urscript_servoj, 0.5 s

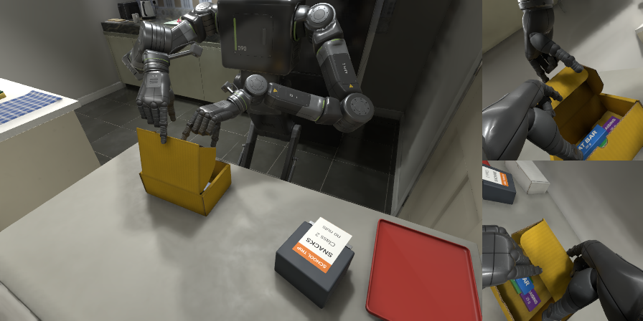R joints 70 22 -57 94 50 -83 31, 547 -30 211, 3 1 -100, 89 46 3, 72, tips 15 -12 123, 15 106 123, 7 44 74, -10 40 66, -22 39 60. L joints 43 34 -61 120 0 -56 56, 497 21 154, 53 -25 -81, -73 34 -59, 66, tips 15 12 123, 15 -94 127, 7 -44 74, -10 -40 66, -21 -39 59. Torso joints 347. Base. Camera 967 400 537, -70 -36 -62, -44 90 -3
servoj([1.2278, 0.3790, -0.9908, 1.6348, 0.8689, -1.4432, 0.5432]) # right
rq_move(64) # right
set_thumb([0.015, -0.012, 0.123]) # right
set_index([0.015, 0.106, 0.123]) # right
set_middle([0.007, 0.044, 0.074]) # right
set_ring([-0.010, 0.040, 0.066]) # right
set_little([-0.022, 0.039, 0.060]) # right
servoj([0.7534, 0.5927, -1.0637, 2.0984, -0.0041, -0.9773, 0.9821]) # left
rq_move(80) # left
set_thumb([0.015, 0.012, 0.123]) # left
set_index([0.015, -0.094, 0.127]) # left
set_middle([0.007, -0.044, 0.074]) # left
set_ring([-0.010, -0.040, 0.066]) # left
set_little([-0.021, -0.039, 0.059]) # left
set_torso([0.347])
set_base([0.000, 0.000, 0.0000])

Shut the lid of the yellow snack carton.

servoj([1.1077, 0.4812, -1.0318, 1.9117, 0.7636, -1.4259, 0.7049]) # right
rq_move(66) # right
set_thumb([0.015, -0.011, 0.123]) # right
set_index([0.015, 0.106, 0.124]) # right
set_little([-0.021, 0.039, 0.060]) # right
servoj([0.8036, 0.5913, -1.1249, 2.1661, 0.2087, -1.2046, 0.9395]) # left
rq_move(77) # left
set_index([0.015, -0.096, 0.126]) # left
set_ring([-0.010, -0.041, 0.066]) # left
set_little([-0.021, -0.039, 0.060]) # left
set_torso([0.346])
set_base([0.000, 0.000, -0.0003])
